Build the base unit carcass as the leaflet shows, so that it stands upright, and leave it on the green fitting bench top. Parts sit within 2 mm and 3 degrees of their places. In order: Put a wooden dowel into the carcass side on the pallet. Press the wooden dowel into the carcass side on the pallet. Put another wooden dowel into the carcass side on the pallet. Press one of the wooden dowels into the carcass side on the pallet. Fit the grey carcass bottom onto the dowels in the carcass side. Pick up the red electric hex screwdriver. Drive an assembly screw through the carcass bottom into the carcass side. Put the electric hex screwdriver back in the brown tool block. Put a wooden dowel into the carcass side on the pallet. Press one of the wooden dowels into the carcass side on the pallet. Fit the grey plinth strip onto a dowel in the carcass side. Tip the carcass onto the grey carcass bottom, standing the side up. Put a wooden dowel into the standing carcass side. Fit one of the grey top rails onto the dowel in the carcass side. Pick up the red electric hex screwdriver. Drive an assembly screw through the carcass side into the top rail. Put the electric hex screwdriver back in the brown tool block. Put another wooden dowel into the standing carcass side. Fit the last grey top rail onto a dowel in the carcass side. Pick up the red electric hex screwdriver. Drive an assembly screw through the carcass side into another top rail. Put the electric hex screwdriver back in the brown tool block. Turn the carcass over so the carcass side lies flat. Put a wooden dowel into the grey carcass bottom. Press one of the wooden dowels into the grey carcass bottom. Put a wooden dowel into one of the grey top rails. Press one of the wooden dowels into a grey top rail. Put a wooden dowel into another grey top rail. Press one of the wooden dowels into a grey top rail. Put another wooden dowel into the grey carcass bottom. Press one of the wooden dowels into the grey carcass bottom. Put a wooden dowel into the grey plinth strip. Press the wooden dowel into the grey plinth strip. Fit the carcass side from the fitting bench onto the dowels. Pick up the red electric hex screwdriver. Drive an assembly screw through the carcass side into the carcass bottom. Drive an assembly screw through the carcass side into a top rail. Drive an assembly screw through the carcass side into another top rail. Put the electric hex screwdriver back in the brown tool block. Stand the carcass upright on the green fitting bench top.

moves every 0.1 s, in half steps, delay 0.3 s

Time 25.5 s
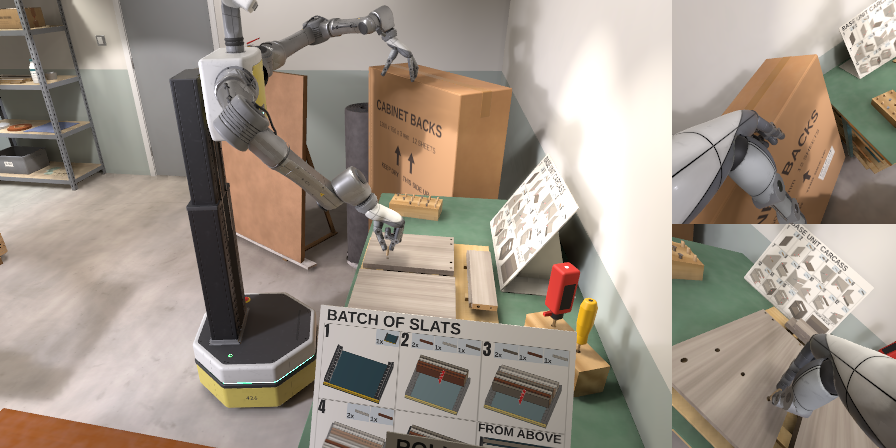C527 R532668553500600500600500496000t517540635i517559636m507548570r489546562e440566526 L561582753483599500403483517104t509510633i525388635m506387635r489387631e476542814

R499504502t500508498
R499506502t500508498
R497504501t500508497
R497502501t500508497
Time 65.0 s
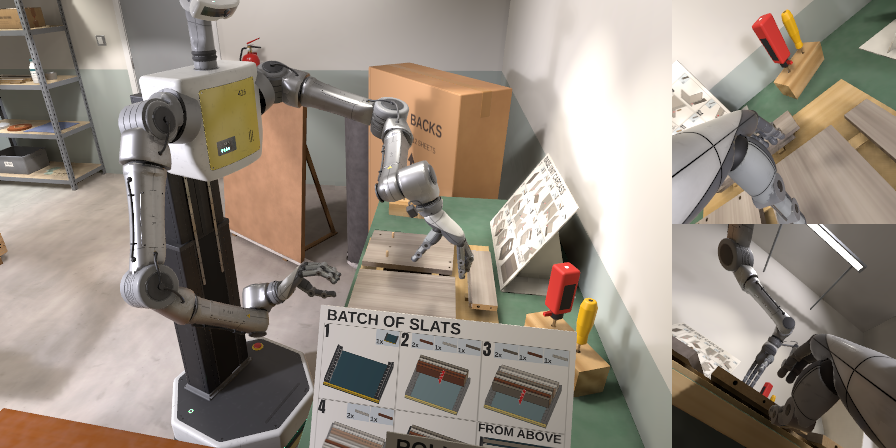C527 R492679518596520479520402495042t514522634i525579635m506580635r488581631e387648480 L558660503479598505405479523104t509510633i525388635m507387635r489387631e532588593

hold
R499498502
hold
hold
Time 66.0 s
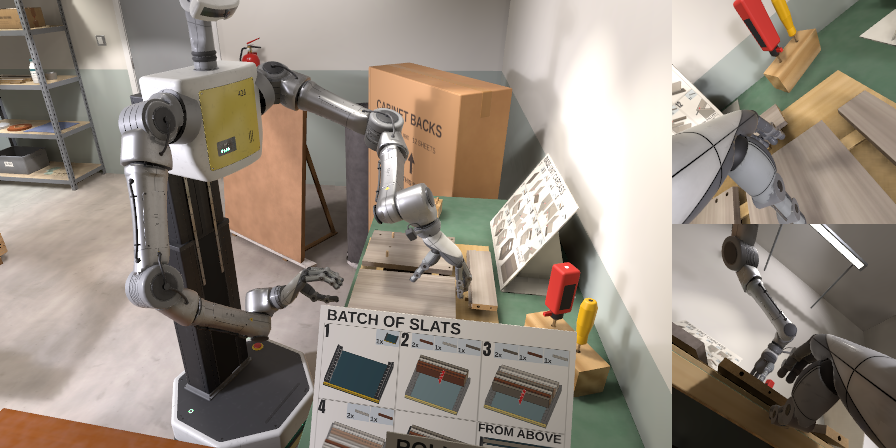C527 R493680518596520479520402495042t514522634i525579635m506580635r488581631e387648481 L558668501480598504404479521104t509510633i525388635m507387635r489387631e530592592

R502500501t500502500i500497500m500497500r500497500 L499514502
R506498500t500505500i500498500m500499500 L497528501
R508498501t501518496i499491498m500495498r500497500 L495534502
R506498500t500501500i500499500m500498500 L494530504
R504498500t500507499i500495500m500496500 L477518508
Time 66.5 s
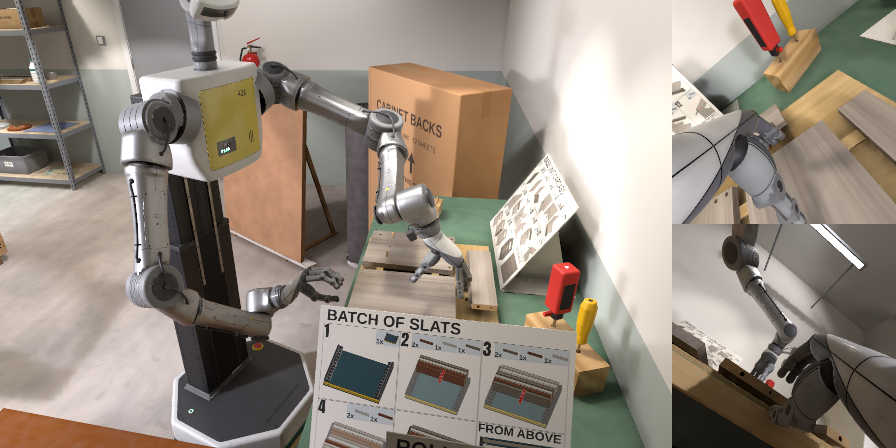C527 R494681518596520479520402495039t514523634i525578635m506579635r488579631e388648481 L558671501480598504405479521104t509510633i525388635m507387635r489387631e529594591

R504498500t498491502i501504501m500501501 L463506512
R504500501 L454500512e503502510
R504500501t499494501 L454498512e503498508
R504498501 L461498513i500502501
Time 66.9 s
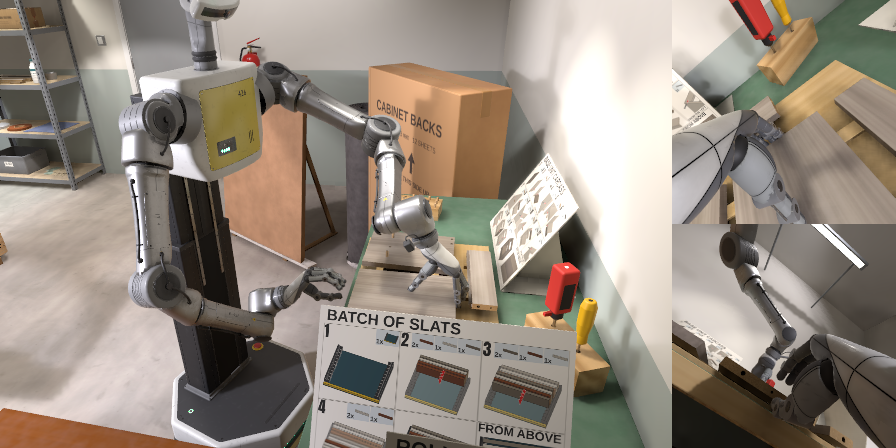C527 R495680518596520479520402495027t515531633i525573635m506575635r488577631e389648481 L554676502480598504404479521104t509510633i525386634m507387635r489387631e528597592

R502498501 L469500509
L481500505
hold
R499498502 L495500502i500502501
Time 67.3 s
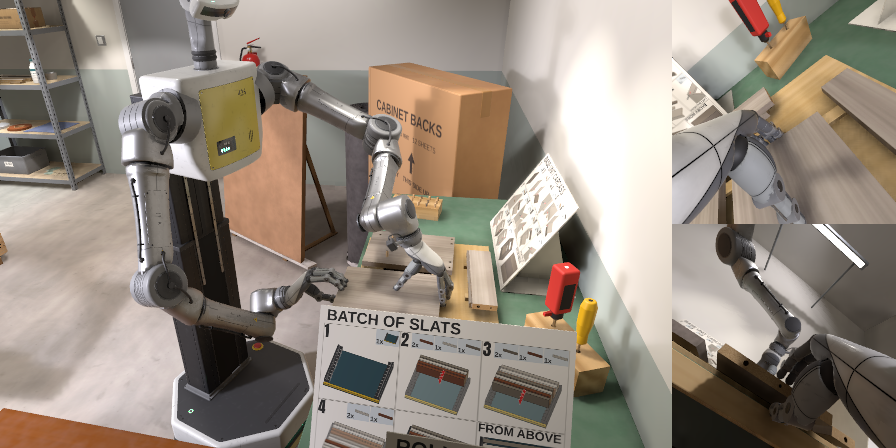C527 R496680518596520479520402495036t514525634i525577635m506577635r488577631e390648481 L546676504480598504404480521104t509510633i525387635m507387635r489387631e529597595

Lm500503501
Rt500502500i500499500m500499500r500498500 L497496503
R500498506500502500500t501505500i500496500m500495500r500495500 L497476501
R501498513500504500500t501505500r500495500 L500456500m500503501
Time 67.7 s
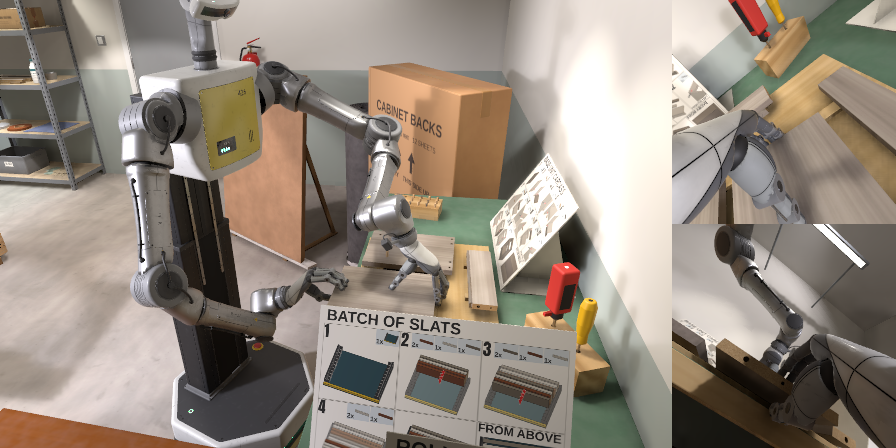C527 R496681518596520479520402495036t514525634i525577635m506577635r488577631e390648481 L544676504481598504404480521104t509510633i525387635m507385635r489387631e529597595

R501498513500504500500t501504500i500496500m500495500r500495500 L502452501m500502500
R500498511t501504500i500496500m500495500r500495500 L503460503i500499500m500500499
R500498504500502500500i500496500m500495500r500495500 L501478503
Rt501503500i500496500m500495500r500495500 Lm500498500
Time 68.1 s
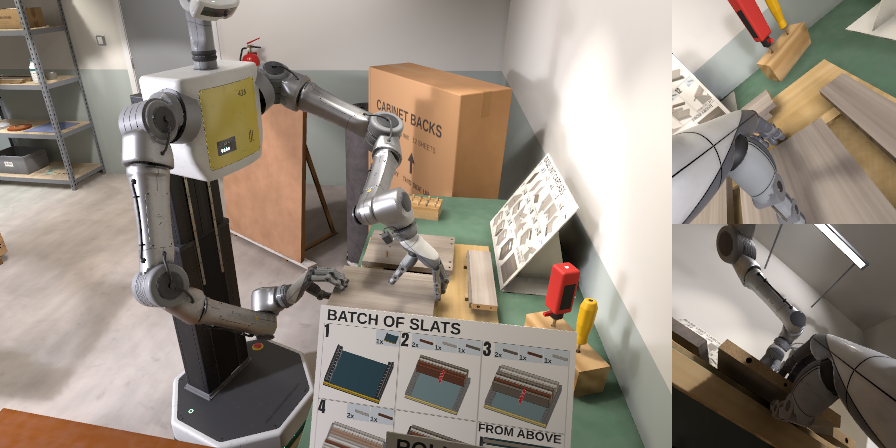C527 R497680519595521477520402495026t515530634i525573635m506572635r489572631e390649483 L544669504480598504404480521104t509510633i525389635m507389636r489387631e531594596

Rt501503500i500496500m500501500r500495500 Lm500499500
Rt501504500i500496500m500501500r500499500
Ri500498500r500501500
Rt501504500i500501500r500501499
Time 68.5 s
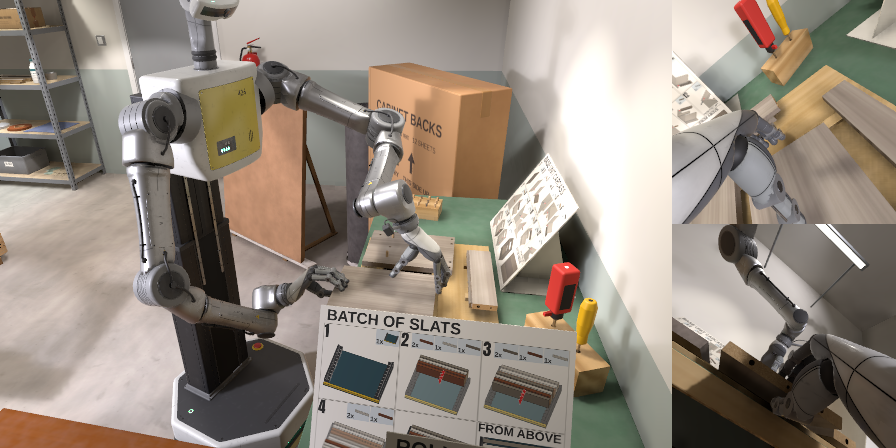C527 R497680520595520476520402495019t516534634i525568635m506568636r489567632e390650484 L545666504480598504404479521104t509510633i525389635m507387635r489387631e532593596

Rt501504500
hold
Rt501508497i499492498m500497499r500499500 L499496502
Rt503528487i497481493m500490496r500496499
Rt506543474i496471487m499485493r500493498 L499498502
Rt507547470i496470486m499484493r500492497
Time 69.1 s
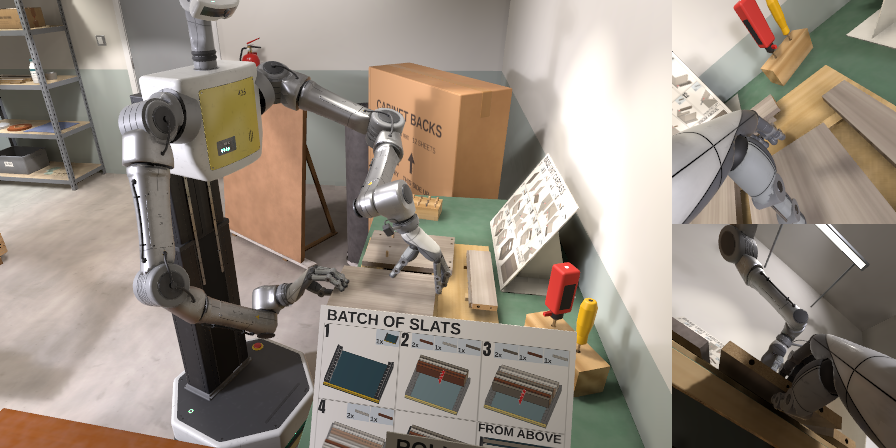C527 R497680520595521476520402495015t516538634i525569636m506569635r489568631e390650484 L545666504480598504404479521104t509510633i525389635m507387635r489387631e532593596

Rt507546470 L499498502
Rt506546471
Rt506546470 L504488512500502500500
Rt506546470 L510468530500506500500e519476529
Rt506546470 L520448548498510499500e531462548
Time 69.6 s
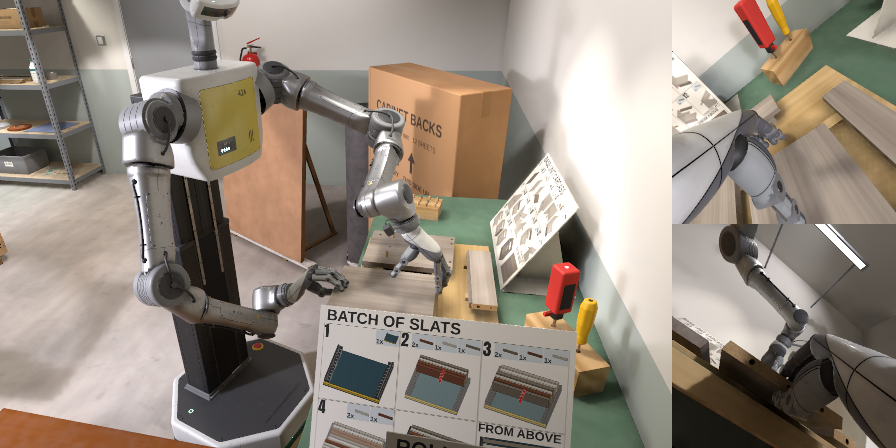C527 R497680520595520476520402495010t517540633i524567635m506567635r488567631e390650484 L545666504480598504404479521104t509510633i525389635m507387635r489387631e532593596

Rt506546470 L526434561498512499500
R501482503502500507500t506546471 L528428571500512500500
R506454500504502517500t506546470 L530424572500514500500
R516428498509502527500t506546470 L530424572500514500500
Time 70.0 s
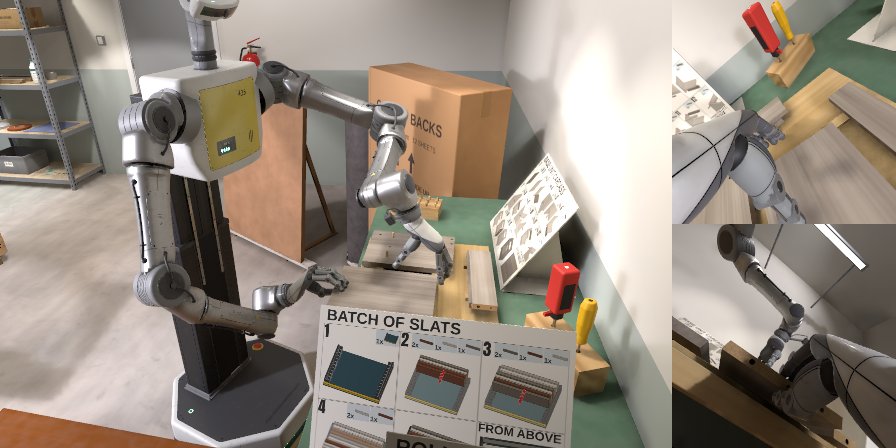C527 R497680519595520476520402495010t517541633i524567635m506567635r488567631e390650484 L548658511481598505406480527104t509510633i525389635m507387635r489387631e537585607

R526408495510500534500t506546470 L530424572499514502500e517444577
R535398492510500536500t506546471m500486494e491480469 L528424571499514502500e512442575
R545398489512500537500t506546471e512486479 L530424572500514500500e505444575
R554402487512500537500t505546471e537488487 L530424572500514500500
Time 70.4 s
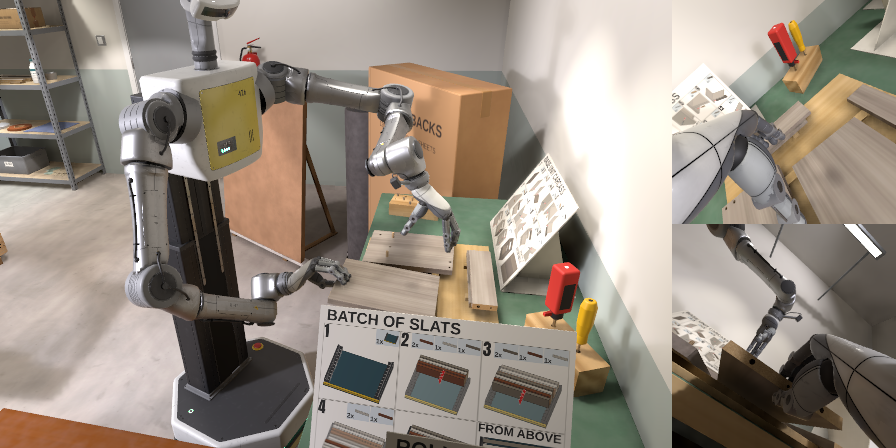C527 R500670519590536476535407491010t517540633i524566635m506567635r488566631e385646477 L555642526482598506409481536104t509510633i525389635m507387635r489387631e542574625

R559408486510500536500t505546471e566484485 L532426572499514502500
R561410485510500536500t505546471e593472476 L533424571499514502500
R564416484512500537500t505545471e611458472 L531424570500514500500
R569422484512502537500t505545471m499485493e622442472 L527422568500514500500
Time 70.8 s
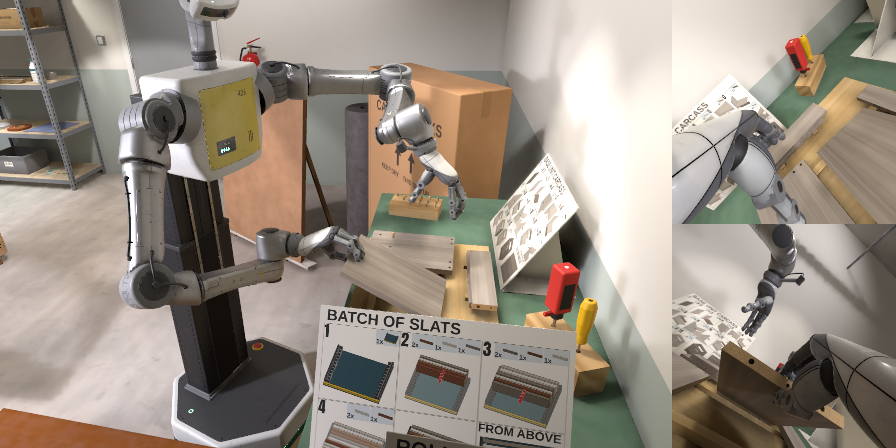C527 R510650516576562480560422485010t517541633i524566635m506567635r488567631e392642472 L562626542483598507413482546104t509510633i525389635m507387635r489387631e542562643

R573426483510502536500t505545471e627430476 L526422570500514500500
R576430482510502536500t505544472e625420482 L525424568500514500500
R576434480510502536500t504544472i497470485e618414488 L524430565500514500500
R574432479510502536500t504544472e609410495 L520440553500510500500
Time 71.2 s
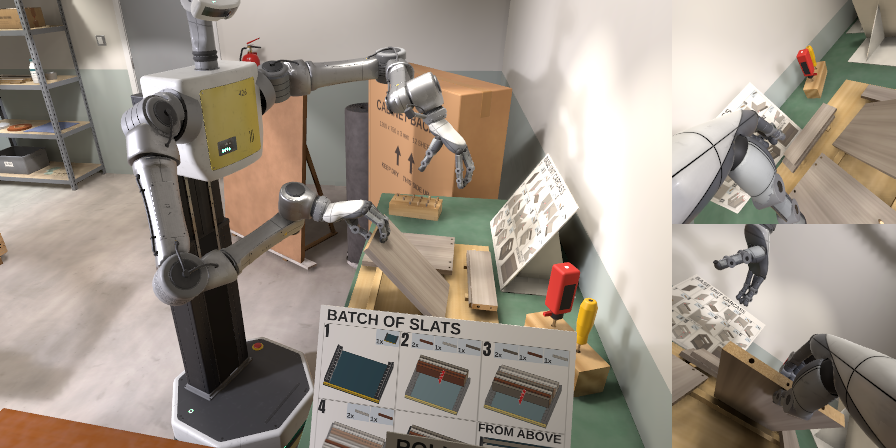C527 R525635513555583486580444480010t517541633i524567635m506567635r488567631e418630467 L569610557484598508419483556104t509510633i525389635m507387635r489387631e538551659

R567432481510502536500t504544472e599410504 L513458537500506500500
R553430484510502536500t504544472e589410509 L507474522500504500500
R537430488510502534500t504543472e575416512
R518436492509502527500t503543473e556428511
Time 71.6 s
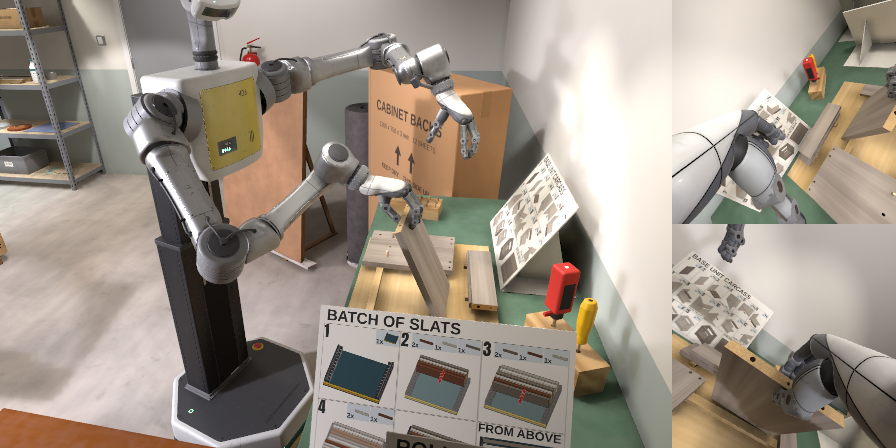C527 R541623509528596493593471477010t517542633i525567635m506567635r488567631e441611465 L574596570485599508424483563104t509510633i525389635m507387635r489387631e534545668

R506448496505500519500t503543473 L494496498
R496466499502500511500t503543473
R496482500t503543473i496469485m500484492
Rt503543473
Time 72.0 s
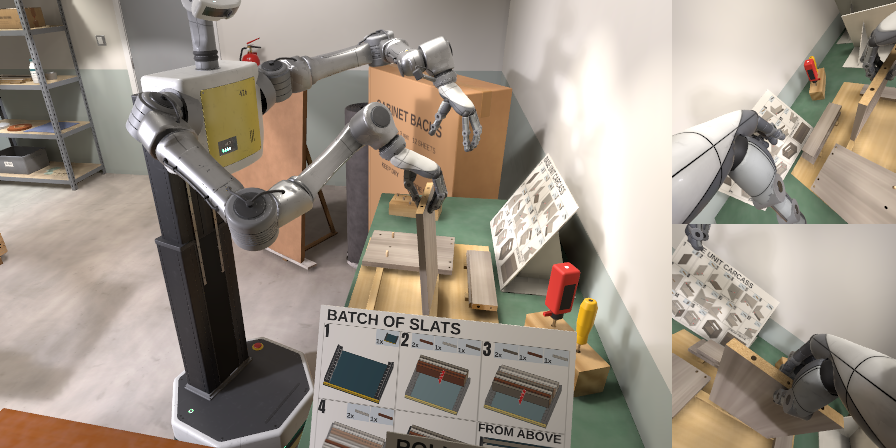C527 R548611507503600500597497475009t517542633i525568636m506568635r488567631e454596468 L575594572485598508425483564104t509510633i525389635m507387635r489387631e533544669

Rt503542473
R496496499t503542473
Rt502542473
Rt502542474
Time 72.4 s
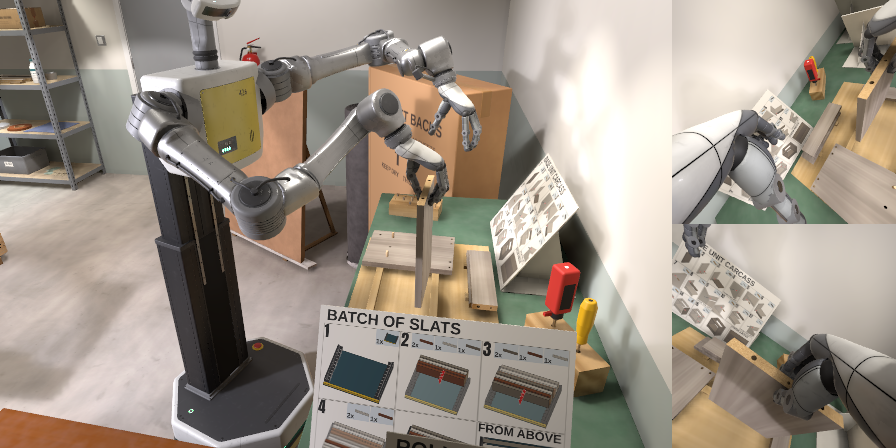C527 R548608507500600500597500475009t517542633i525568636m506568635r488567631e455594468 L575594572485598508425483564104t509510633i525389635m507387635r489387631e533544669

R493494495t502542474 L492496499
Rt502542474
Rt502542474
Rt502542474 L496498499
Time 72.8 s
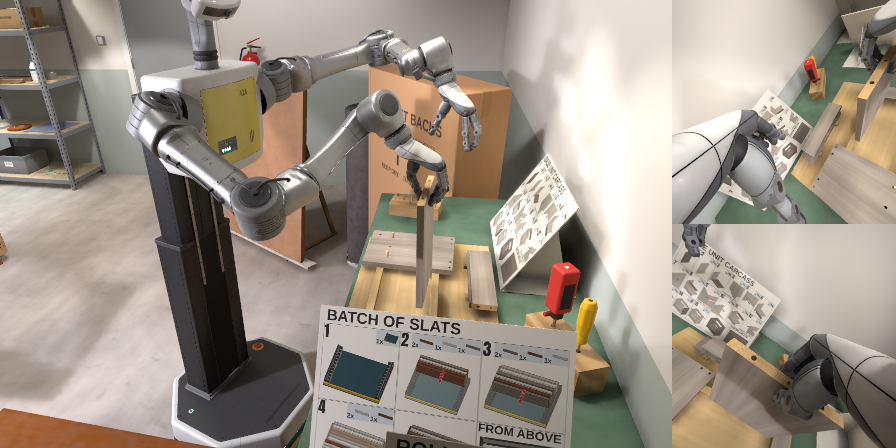C527 R548609507500600500597500475010t517542633i525568636m506568635r488567631e455595468 L575594572485598508425483564104t509510633i525389635m507387635r489387631e533544669

Rt502542474
Rt502542474
R498492499t501542474
R503490497t501542474
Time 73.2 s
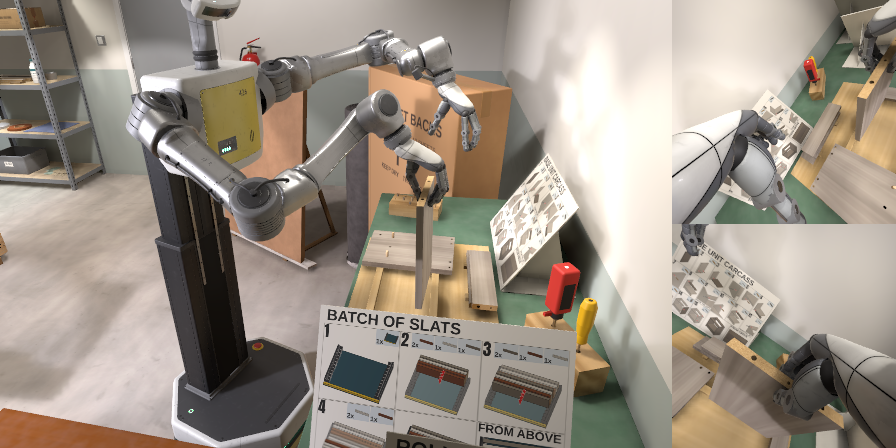C527 R547609507500600500597500475010t517542633i525568636m506568635r488567631e455595468 L575594572485598508425483564104t509510633i525389635m507387635r489387631e533544669

Rt501542474
Rt501542474
Rt501542475
Rt501542475
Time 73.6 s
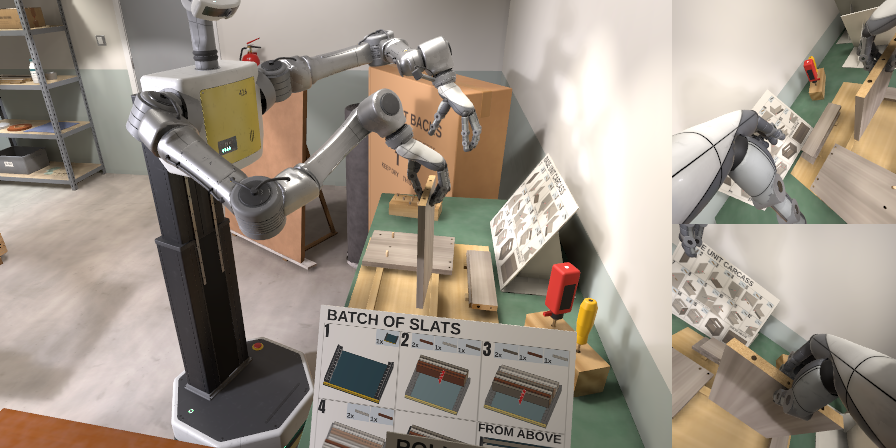C527 R548608506500600500597500475010t517542633i525568636m506568635r488567631e455594468 L575594572485598508425483564104t509510633i525389635m507387635r489387631e533544669

Rt501542475
Rt501542475
Rt500542475 B498500503
Rt500542475 B488499513
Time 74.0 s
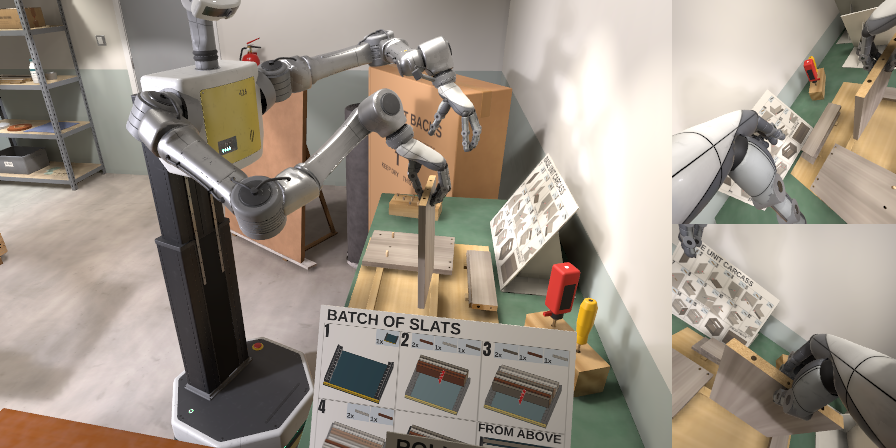C527 R548608506500600500597500475010t517542633i525568636m506567635r488567631e455594468 L575594572485598508425483564104t509510633i525389635m507387635r489387631e533544669

Rt500542475 B474498529
Rt500542475 B460497544
Rt500542475 B450495554
Rt500542475 B445494560
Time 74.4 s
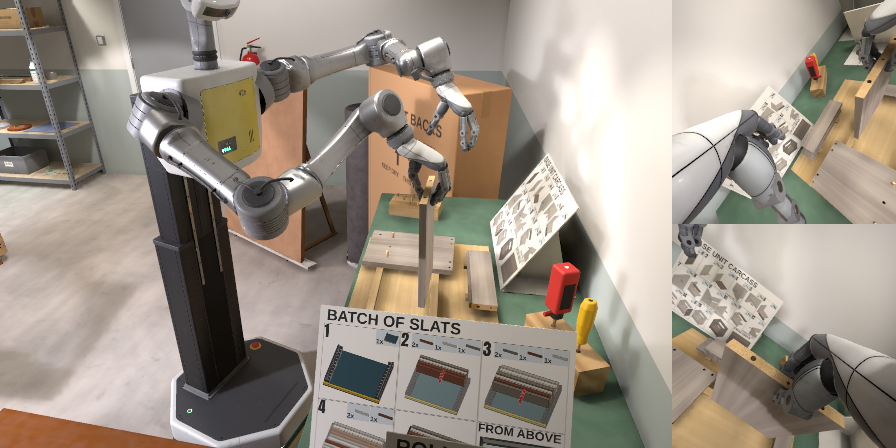C527 R548610514499600500598501480010t517542633i524568636m506567635r488567631e455594473 L572595581484598509422482560104t509510633i525389635m507387635r489387631e524544678

Rt500542475 B446495560
Rt500542475 B451496554
Rt499542475 B461496544
Rt499542475 B474497530
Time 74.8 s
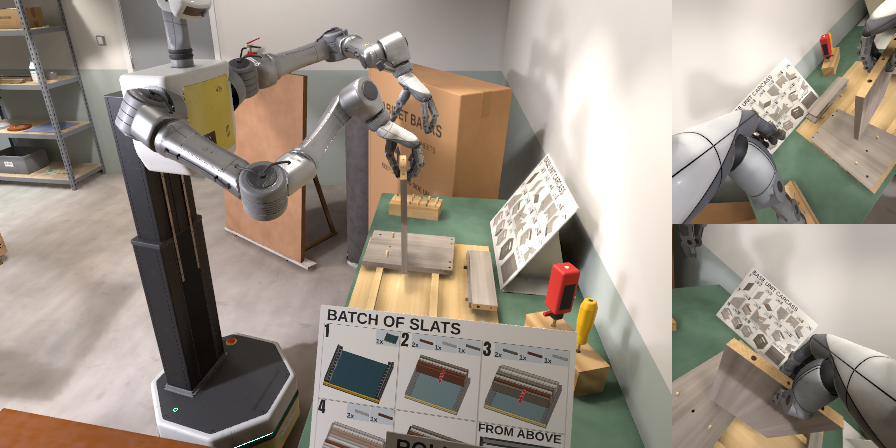C527 R535607553500600499600500497010t517542633i524568636m506567635r488567631e454594494 L547593622484599505413484546104t509510633i525389635m507387635r489387631e486544707

Rt499542475
Rt499541475
Rt499541475
Rt499541475
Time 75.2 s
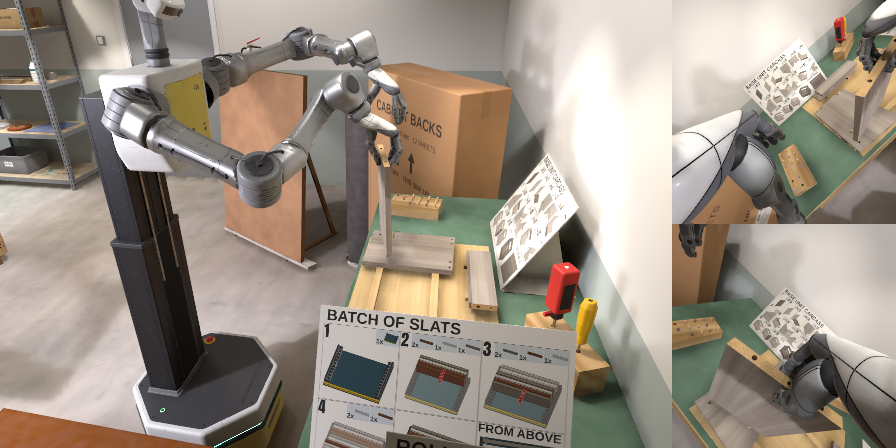C527 R528608570500600500600500506010t517542633i524567636m506567635r488567631e452594504 L533594640483599503409483537104t509510633i525389635m507387635r489387631e465544719

Rt499541475
Rt499541475
Rt498541475
Rt498541475
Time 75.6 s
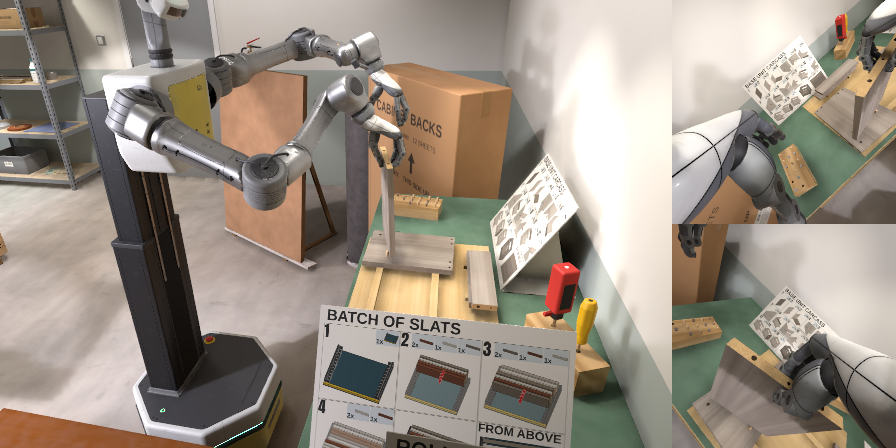C527 R530609569500600500600500506010t517542633i524567636m506567635r488567631e452594504 L535595639483598503409483538104t509510633i525389635m507387635r489387631e465544719

Rt498541475
Rt498541475
R496494499500502500500t498541475i496469484 L497498497500502500500
R502488501502514501500t498541475 L501498487497510497500
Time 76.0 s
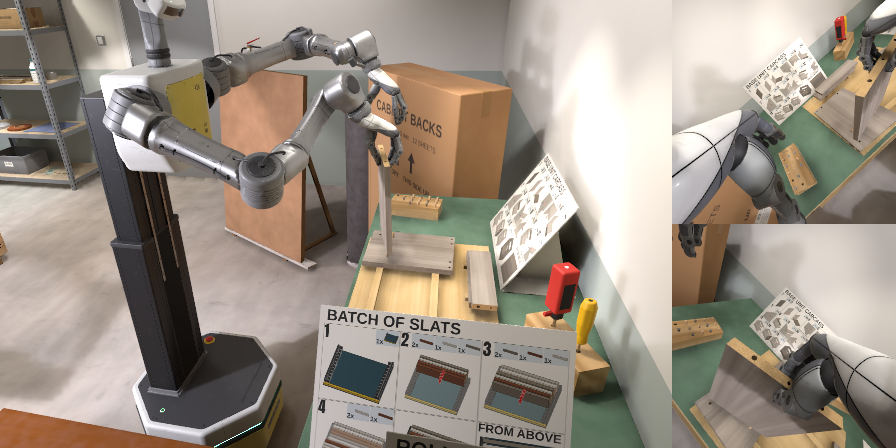C527 R529608569500600500600500506010t517542633i524567636m506567635r488567631e452594504 L534594640483598503409483538104t509510633i525389635m507387635r489387631e465544719

R511486500504526501500t498541476 L510504474494520493500
R519486501503532503500t498541476i495470485 L523510464492530493500
R522488500503534503500t498542475 L530514456492538493500
R515502499504526501500t498542475 L531514452490540492500
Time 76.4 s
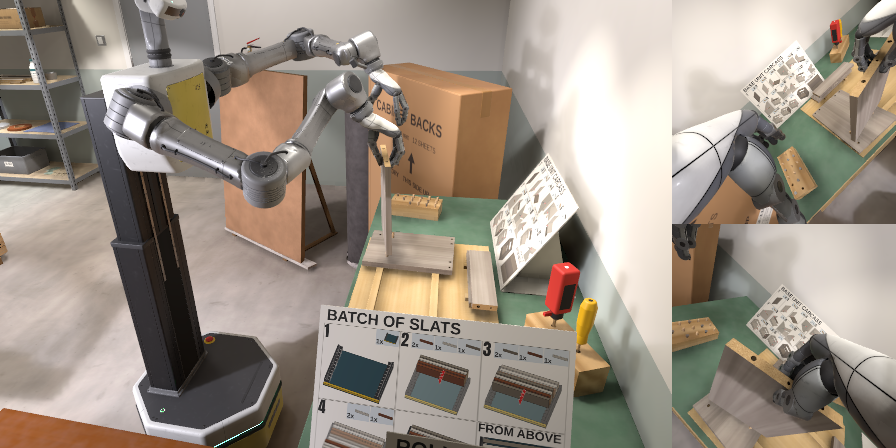C527 R530607569499600501600501496010t517541633i525567635m506567635r488567631e453594507 L536595637485599503412486545104t509510633i525389635m507387635r489387631e466545718

R505514498502514501500t498542475 L530512451488540491500
R496508499500506500500t498542476i494471486 L524510454489538489500
R494498498t498542476 L520508459491534490500
Rt498542475 L516506470492524493500
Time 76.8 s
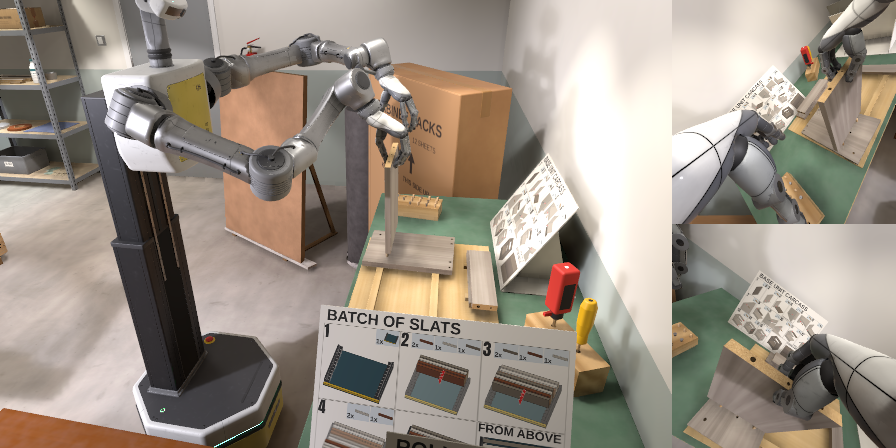C527 R535609570497600504597504477010t517541633i527567635m506567635r488567631e456593512 L544599627491600499429494570104t509510633i525389635m507387635r489387631e472551712

Rt498542475i495470485 L512504481495516496500
Rt498542475 L504500491
Rt498542475m500484491
Rt498542475
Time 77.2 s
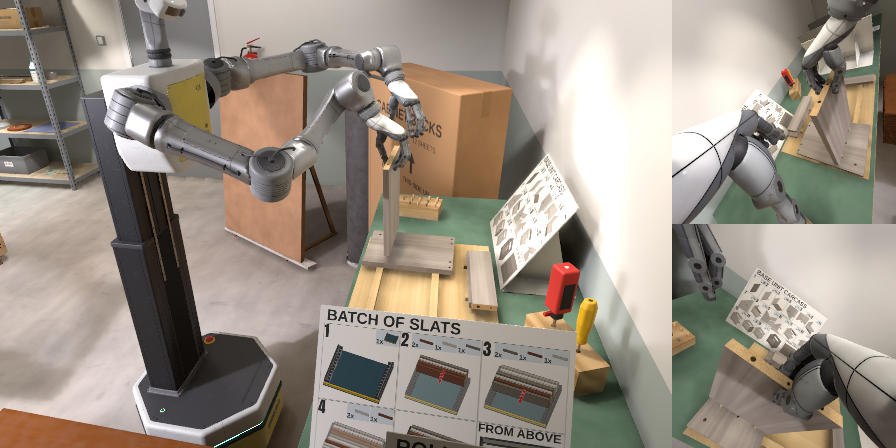C527 R534609570497600504597504476010t517541633i525567635m506567635r488567631e456594513 L549601620495600495444501583104t509510633i525389635m507387635r489387631e476555707

Rt498542475
Rt498542475m499484492
Rt498542475
Rt498542475
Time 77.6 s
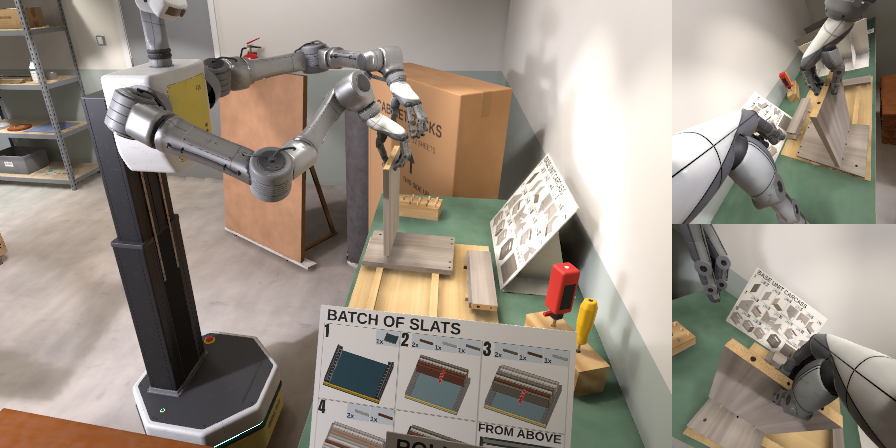C527 R534609570497600504597504476010t517541633i525567635m507567635r488567631e456594513 L549601620495600495445502583104t509510633i525389635m507387635r489387631e476555707

R496494500t498542475 L496498499
Rt498542475
Rt498542475
Rt498542475
Rt498542475
Rt498542475
